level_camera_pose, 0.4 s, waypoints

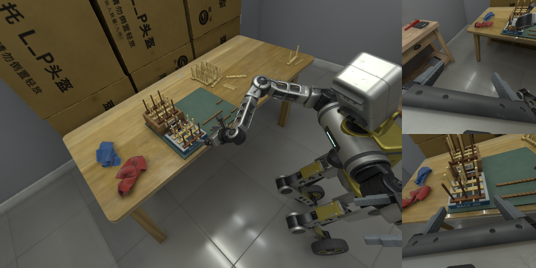R -75 769 690, -66 49 57, 67 4 74, 110. L 330 566 182, -85 50 15, 36 36 86, 110. Base. Camera 912, -10 74 67, 99 13 0
R481692423434549557567504574110 L582641296415550515536536586110 B500500500

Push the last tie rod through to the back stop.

R485677419422528556560507580110
